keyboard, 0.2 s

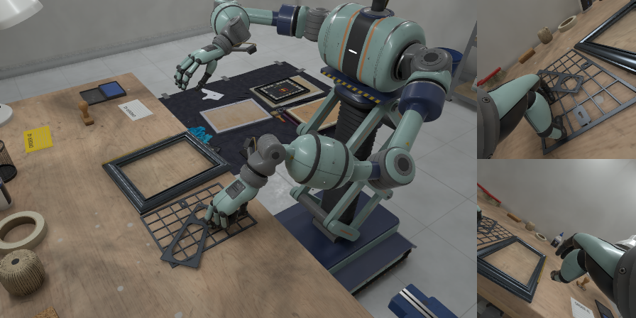R -126 524 997, -35 89 -30, -67 -46 -58, 41, tips 13 37 124, 21 93 125, 3 93 125, -12 94 122. L -26 686 609, -2 100 1, 84 1 55, 21, tips 17 -21 107, 17 -71 108, 6 -44 70, -10 -41 63. Camera 682, 0 62 78, 100 0 0

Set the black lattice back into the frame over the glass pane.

R> x1 L> a1 r8 x15
